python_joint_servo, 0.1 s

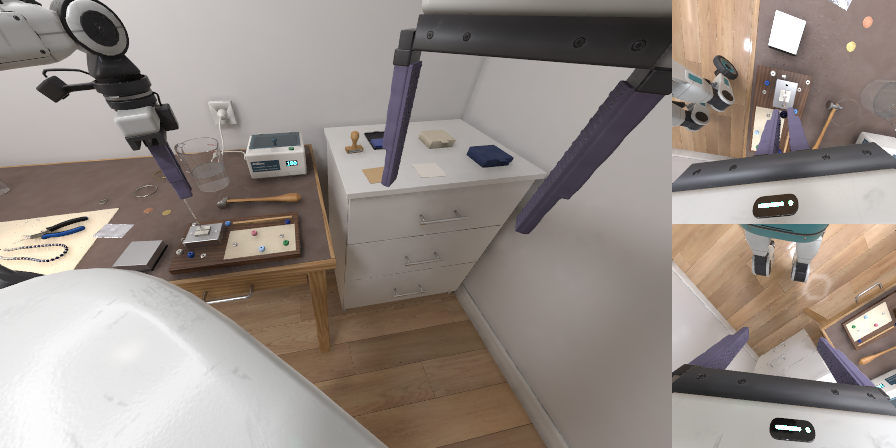R joints 134 2 -96 75 -46 97 -106, 369 51 309, 0 0 -100, 0 100 0, 128. L joints 38 116 -31 106 112 -93 -25, 288 533 173, 0 0 -100, 46 89 0, 14. Torso joints 226. Camera 138 46 450, 60 40 -69, 55 -83 0
right.servo_j([2.345, 0.029, -1.676, 1.313, -0.801, 1.693, -1.848])
right.gripper.move(0.128)
left.servo_j([0.656, 2.017, -0.549, 1.849, 1.954, -1.617, -0.443])
left.gripper.move(0.014)
torso.move(0.226)

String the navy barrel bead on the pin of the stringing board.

left.servo_j([0.673, 2.032, -0.579, 1.845, 1.954, -1.611, -0.466])
left.gripper.move(0.010)
